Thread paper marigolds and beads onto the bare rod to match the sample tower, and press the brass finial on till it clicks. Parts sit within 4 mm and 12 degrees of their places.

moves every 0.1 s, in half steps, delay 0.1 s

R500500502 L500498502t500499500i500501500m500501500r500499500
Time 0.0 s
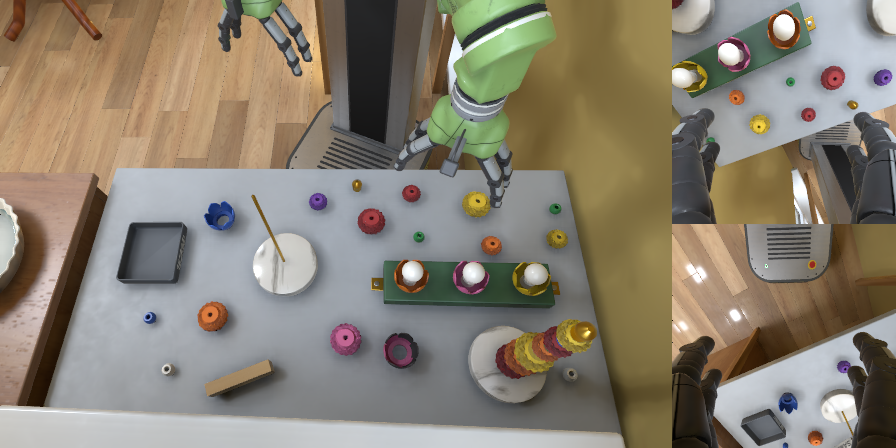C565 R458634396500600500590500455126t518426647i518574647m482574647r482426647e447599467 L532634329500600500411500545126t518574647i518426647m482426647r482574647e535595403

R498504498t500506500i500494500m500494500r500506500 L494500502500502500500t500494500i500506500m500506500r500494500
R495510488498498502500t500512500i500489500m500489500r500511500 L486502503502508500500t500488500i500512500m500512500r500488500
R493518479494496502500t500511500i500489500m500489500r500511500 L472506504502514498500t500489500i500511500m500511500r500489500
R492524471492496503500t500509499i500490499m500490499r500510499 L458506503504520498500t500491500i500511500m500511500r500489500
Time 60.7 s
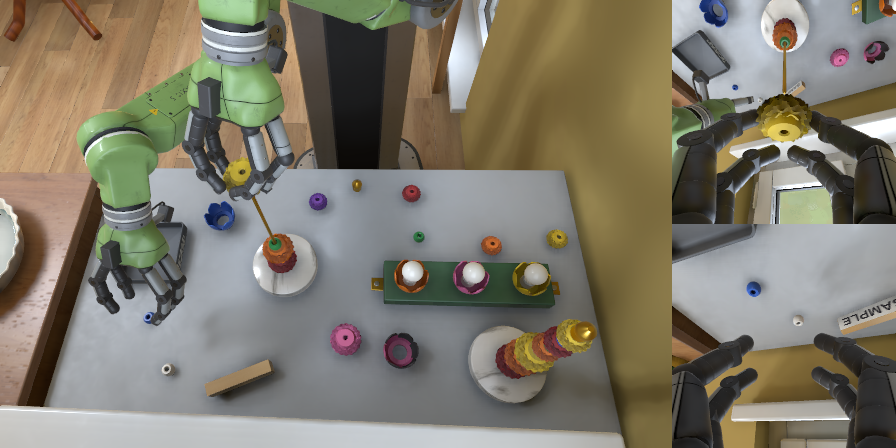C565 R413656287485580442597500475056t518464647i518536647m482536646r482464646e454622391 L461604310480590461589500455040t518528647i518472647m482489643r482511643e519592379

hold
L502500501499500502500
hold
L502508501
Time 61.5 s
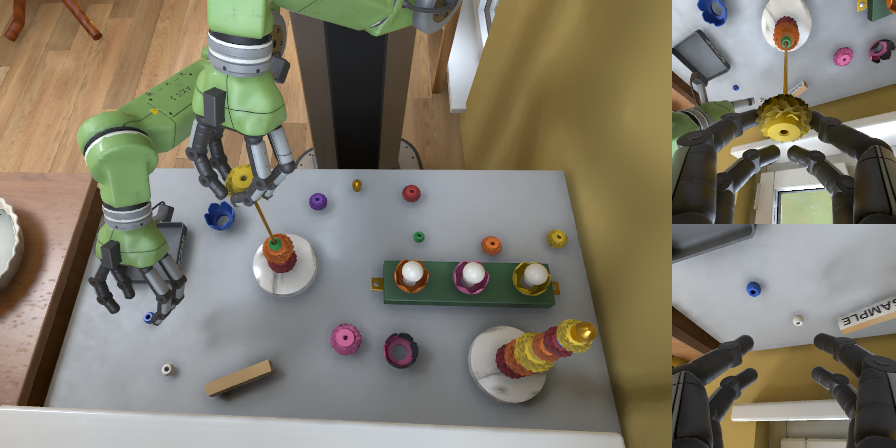C565 R413656287485580442597500475056t518464647i518536647m482536646r482464646e454622391 L461608309479589460589501455040t518528647i518472647m482489643r482511643e521595379

L502532504
L502538504
L503546503496500502500
L502558504491500505500
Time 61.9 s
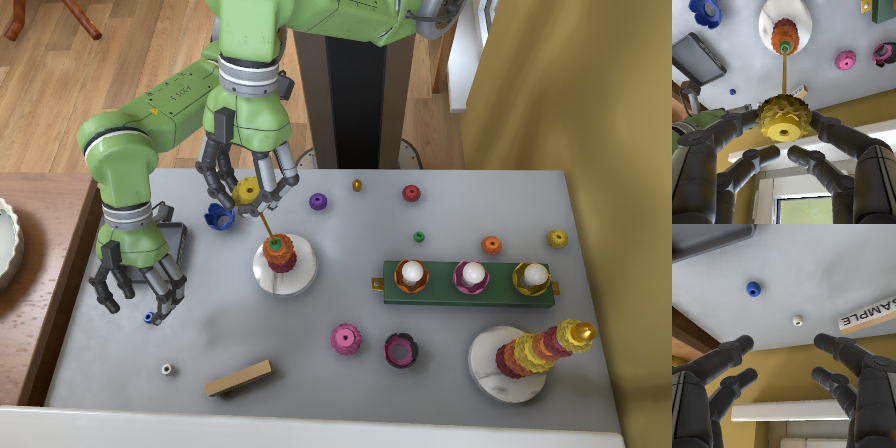C565 R413656287485580442597500475056t518464647i518536647m482536646r482464646e454622391 L462615309479589459589500455040t518528647i518472647m482489643r482511643e522599381

L503564505481500510500
L505568507480500512500
L505572507482500509500
L503576505488500505500
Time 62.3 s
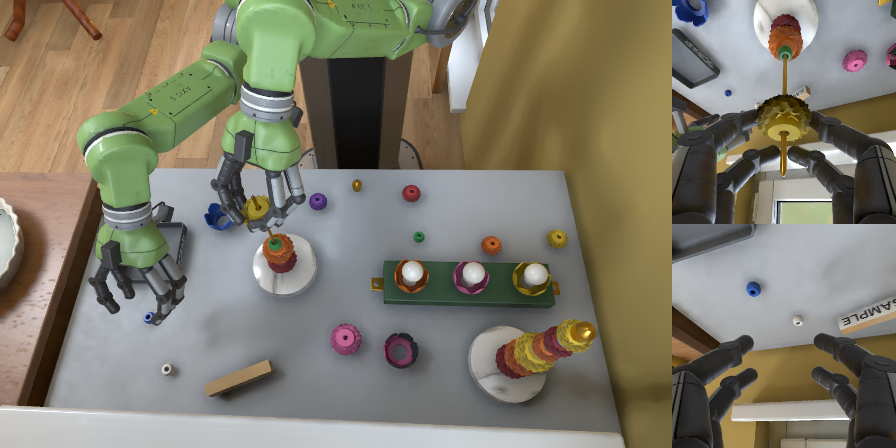C565 R413656287485580442597500475056t518464647i518536647m482536646r482464646e454622391 L462628310475583451589500455040t518528647i518472647m482489643r482511643e529609388

L502580504
L502574501
L502556501499500502500
L503534503
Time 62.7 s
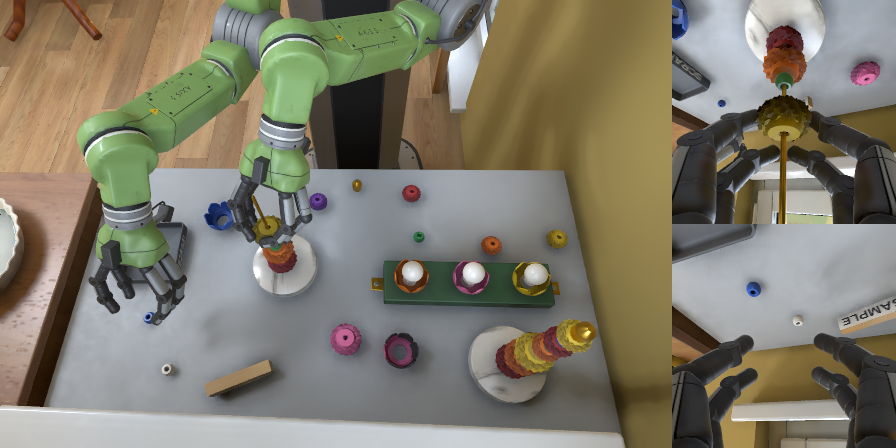C565 R413656287485580442597500475056t518464647i518536647m482536646r482464646e454622391 L462644310473580446589500455040t518528647i518472647m482489643r482511643e533616393

L502516504
hold
hold
hold
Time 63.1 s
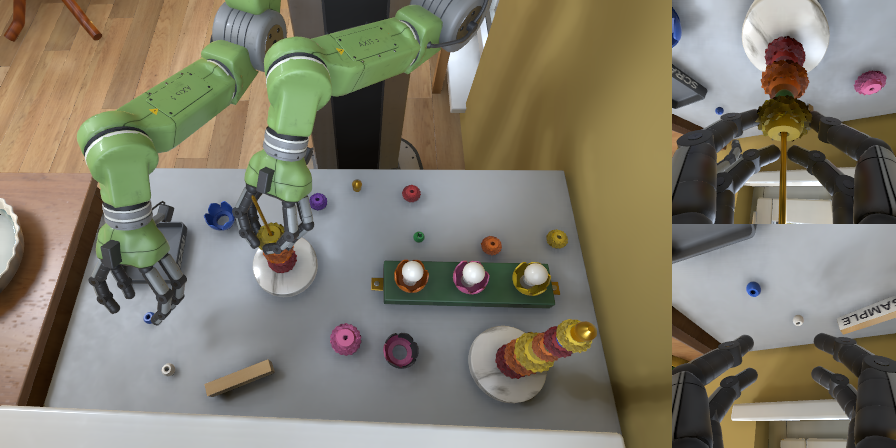C565 R413656287485580442597500475056t518464647i518536647m482536646r482464646e454622391 L462649310473580446589500455040t518528647i518472647m482489643r482511643e535617394

hold
hold
L503496503
hold
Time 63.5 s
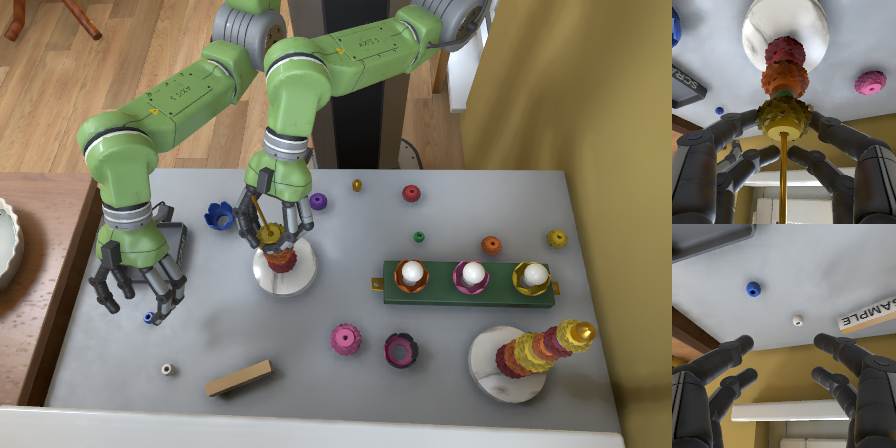C565 R413656287485580442597500475056t518464647i518536647m482536646r482464646e454622391 L462649310473580446589500455040t518528647i518472647m482489643r482511643e534617394

hold
hold
Rt500506500i500495500m500495501r500505501 L502498501500498500500t500493499i500510498
L502498501500496500500t500499500i500501500
Rt500506500i500495500m500495500r500505500 L502498501499496502500t500501500i500499500m500499500r500501500
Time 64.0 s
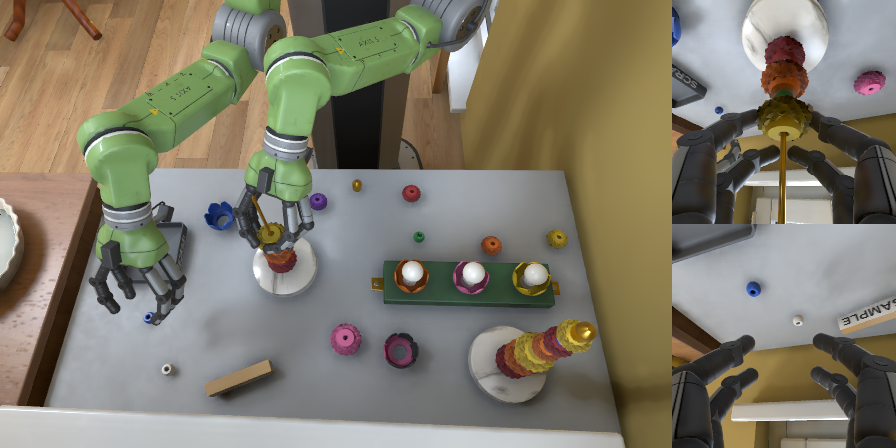C565 R413656287485580442597500475054t518465647i518535647m482535647r482465647e454622391 L462648310473580446589500455040t518528647i518471647m482489643r482511643e534617394

Rt500505500i500495500m500494500r500506500 L503498503499496502500t500501500i500499500m500498500r500502500
Rt500503499i500497499m500497499r500503499 Lt500502499i500498499m500497500r500503500
Rt500506498i500492498m500492498r500508498 L502498507500498500500t500503499m500496500r500504500
Rt500502500i500498500m500498500r500502500 L510496519t500508500i500493500m500484503r500516503
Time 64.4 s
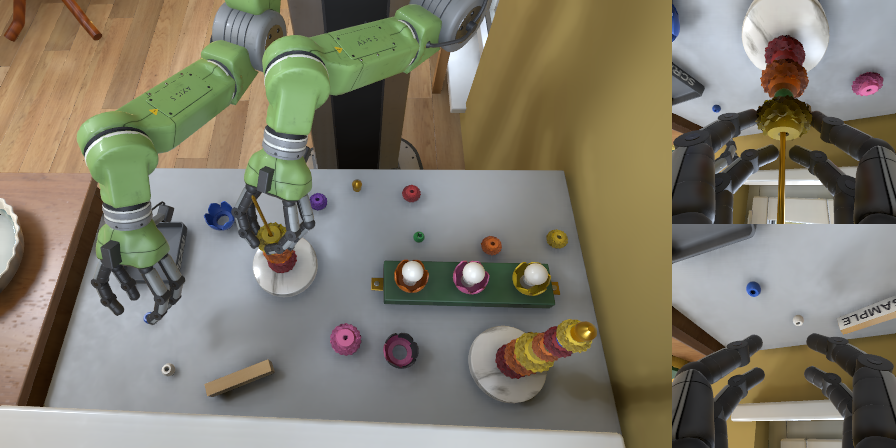C565 R413656287485580442597500475041t518473647i518529647m482528647r482472647e454622391 L462648310474579445591500458045t518530647i518469647m482488643r482513642e534617394

R500500500t500499501m500500501r500500501 L519494537t500507500i500493500m500480503r500519503
R502504488500504500500i500501501m500502501r500498501 L532490561t500503500i500496500m500483503r500516503
R503512471500508500500 L544488576500498500500i500500499m500490501r500510501
R502522447499512502500 L558492567500496500500i500501500m500495501r500505501
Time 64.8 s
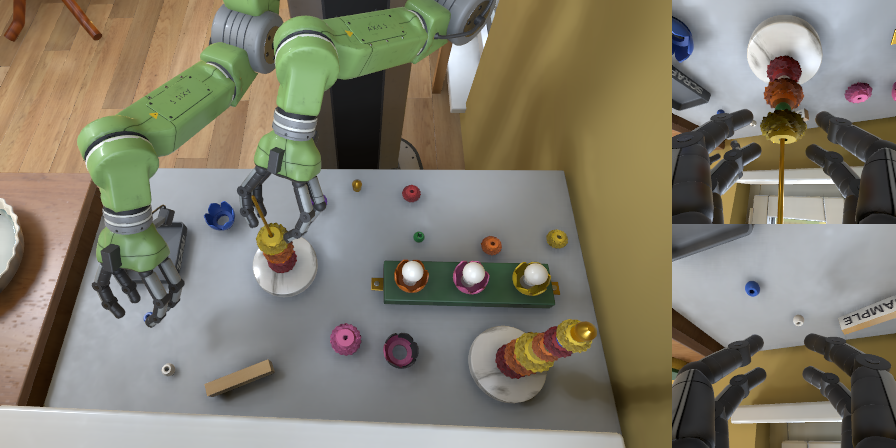C565 R413656286485580443597500474037t518474647i518527646m482527647r482473647e454622391 L465647317474579445591500458058t518537647i518463647m482469646r482530646e539618399

R504534430499516502500 L571502546500494500500
R504538420499520502500 L588514519501490498500
R503538422500520500500 L602522499501486498500m500499500r500501500
R503528437500516500500 L608526489500484500500
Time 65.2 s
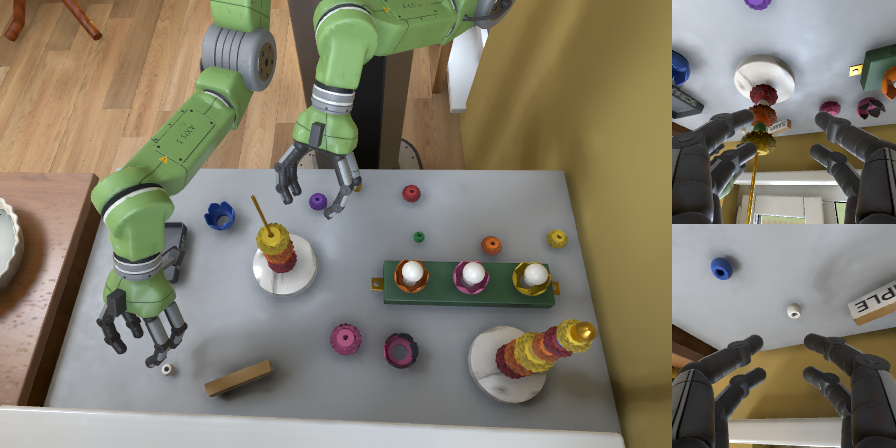C565 R413664271477580445593500462038t518473647i518527647m482527647r482473647e451622380 L482648327477580444593501463057t518536646i518464647m482465647r482535647e551619409

R502518457497510500500 L610528490500482500500
R503508481497506500500 L610528490498482499500
R501500496 L610526490498482499500
L610526490498484499500
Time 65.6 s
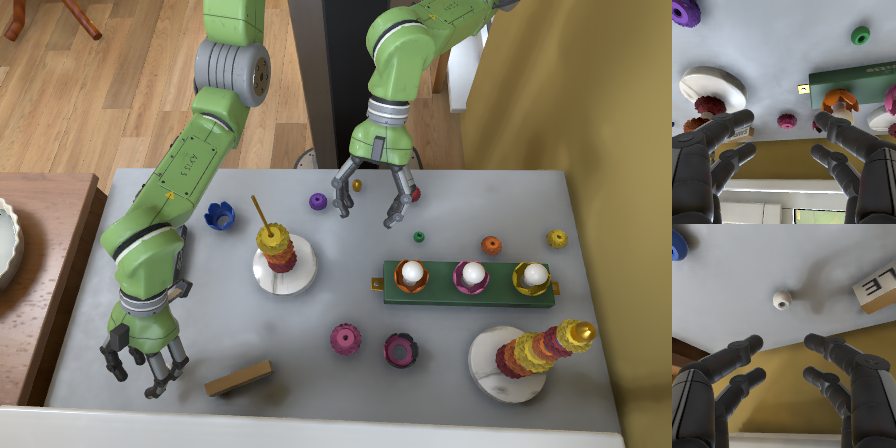C565 R413668263474580446590500456038t518473647i518527647m482527647r482473647e450621371 L505654324484580442597501474057t518536646i518464647m482464647r482536646e560619419

L610526490498484499500
L608528489498482499500
L608528486500482497500
L610528487500482497500
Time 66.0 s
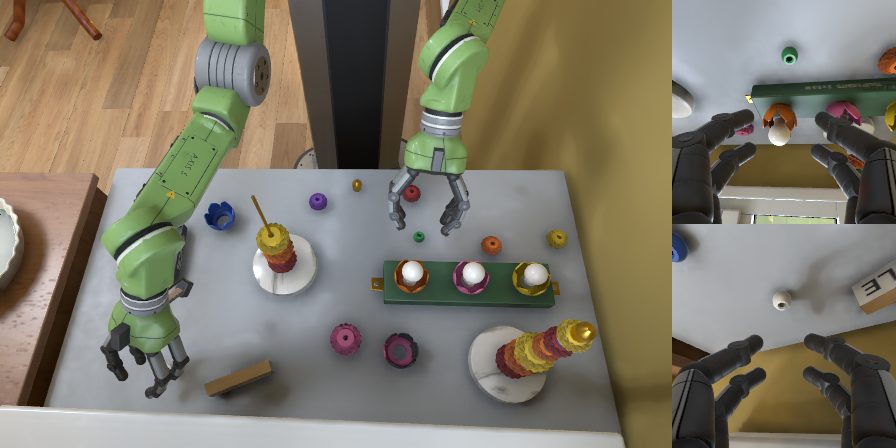C565 R413668263474580446590500456038t518473647i518527647m482527647r482473647e450621371 L527659322490580440599501485057t518536646i518464647m482464647r482536646e561619430

L608526489500484500500
L604524491500484500500
L599524491498484499500
L579520493500486497500
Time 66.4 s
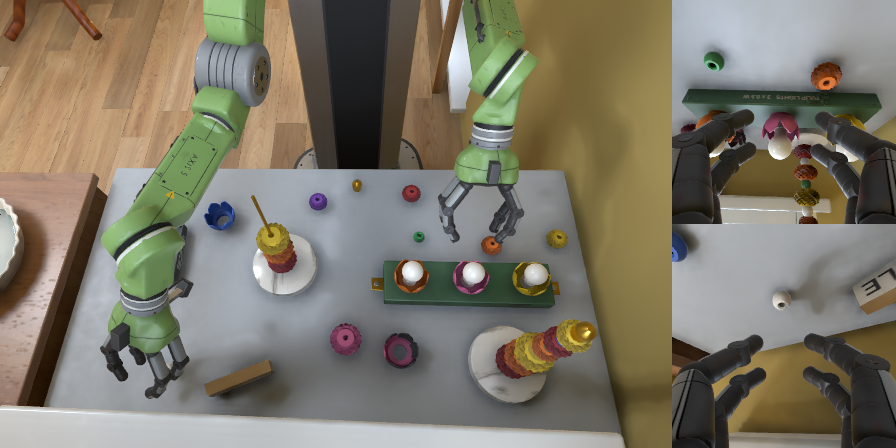C565 R413667263474580446590500456038t518473647i518527647m482527647r482473647e450621371 L549665319497580440600501496057t518536646i518464647m482464647r482536646e555619434

L555512494
L528506497498496499500
hold
hold
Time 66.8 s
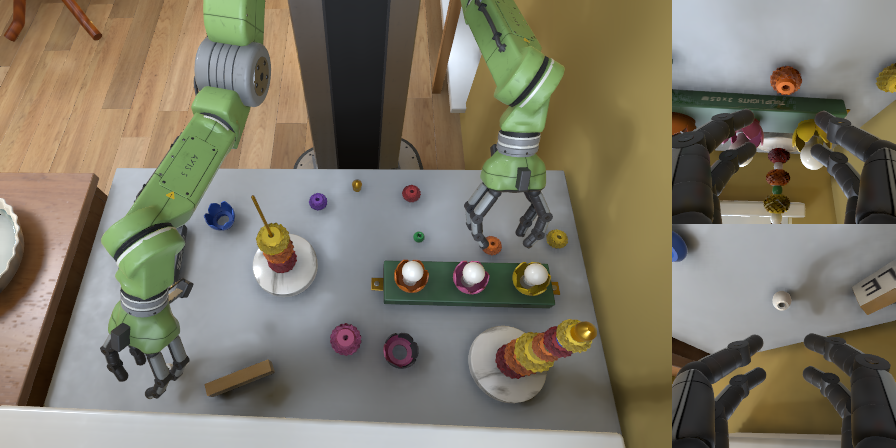C565 R413668263474580446590500456038t518473647i518527647m482527647r482473647e450621371 L559667318500580439600501501057t518536646i518464647m482464647r482536646e551620433

hold
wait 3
L500500500
hold
hold
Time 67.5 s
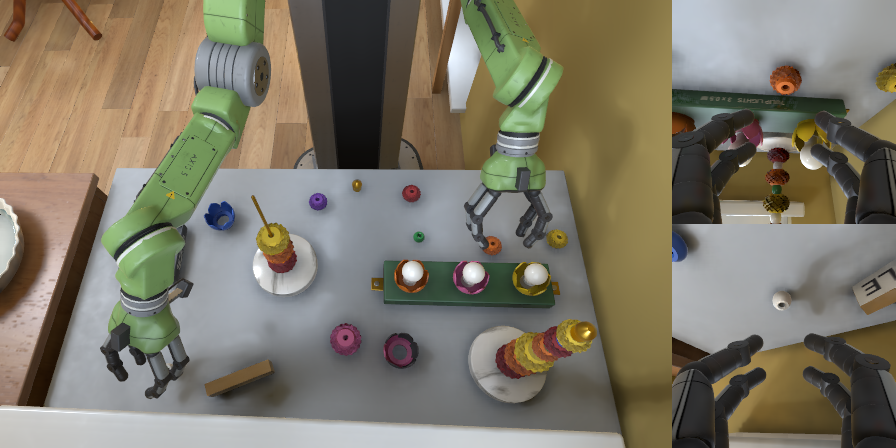C565 R413668263474580446590500456038t518473647i518527647m482527647r482473647e450621371 L559667318501579439600500501057t518536646i518464647m482464647r482536646e551620433

hold
R500510503t500503499i500498499m500497499r500503499
R502524504t500506498i500493498m500492498r500508498
R502542504t500502500i500499500m500498500r500502500
R502548504t500504499i500495499m500495499r500505499
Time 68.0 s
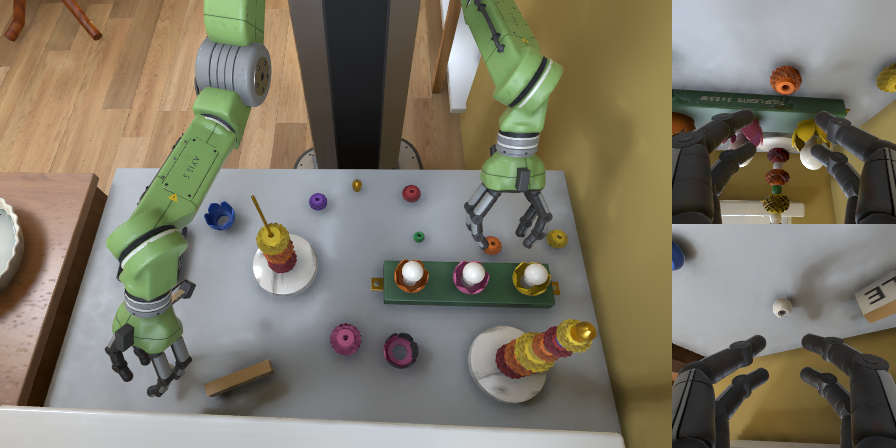C565 R414671263474580446590500456030t518477646i518523645m482522646r482478646e450622371 L559667318501579439600500501057t518536646i518464647m482464647r482536646e552620433

R502546504t500499501i500501501m500502501r500498501
R500534503
R500518503
hold
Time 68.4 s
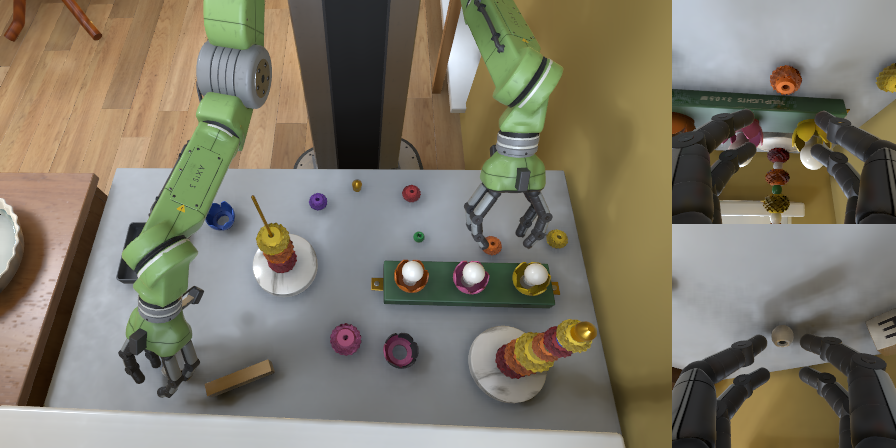C565 R414680263474580446590500456030t518477647i518523646m482523646r482477646e450623371 L559667318501579439600500501057t518536646i518464647m482464647r482536646e552620433

hold
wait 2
R500498500500498500500t500506500i500495500m500495500r500505500
R502498501500496500500t500512500i500489500m500489500r500511500
R500498503500496500500t500511500i500489500m500488500r500512500
